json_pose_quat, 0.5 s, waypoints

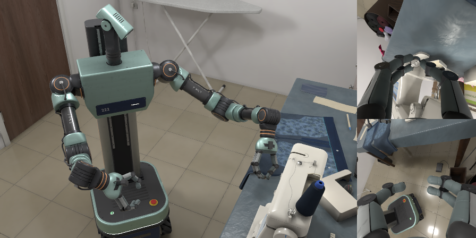R 637 -43 126, 3 75 -66, 82 -40 -42, 40, tips 0 -29 130, 12 28 131, -12 28 131. L 653 456 83, 61 -32 -72, 23 95 -23, 12, tips 0 15 145, 12 -15 146, -12 -14 145. Camera 1556 -200 1131, -77 26 -59, 32 95 0
{"right": {"position": [0.637, -0.043, 0.126], "rotation": [0.359, -0.811, -0.416, -0.200], "gripper": 0.040, "thumb": [0.000, -0.029, 0.130], "index": [0.012, 0.028, 0.131], "middle": [-0.012, 0.028, 0.131]}, "left": {"position": [0.653, 0.456, 0.083], "rotation": [0.341, 0.070, 0.925, -0.149], "gripper": 0.012, "thumb": [0.000, 0.015, 0.145], "index": [0.012, -0.015, 0.146], "middle": [-0.012, -0.014, 0.145]}}

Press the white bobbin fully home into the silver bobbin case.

{"right": {"position": [0.638, -0.044, 0.126], "rotation": [0.360, -0.811, -0.416, -0.200], "thumb": [0.000, -0.029, 0.131], "index": [0.012, 0.027, 0.131]}, "left": {"position": [0.647, 0.468, 0.085], "rotation": [0.201, 0.182, 0.958, -0.098], "gripper": 0.000, "thumb": [0.000, -0.004, 0.137], "index": [0.012, 0.001, 0.139], "middle": [-0.012, 0.000, 0.140]}}
